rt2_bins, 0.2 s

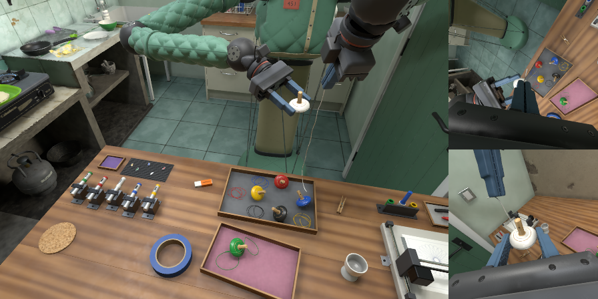R 818 -42 353, 58 75 -33, 74 -65 -17, 48. L 844 8 430, -43 -9 -90, 88 20 -43, 1. Camera 1385 -135 692, -74 -12 -67, -16 99 -1

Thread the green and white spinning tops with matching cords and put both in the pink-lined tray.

0 127 127 129 131 126 139 166 127 128 127 143 127 152 243
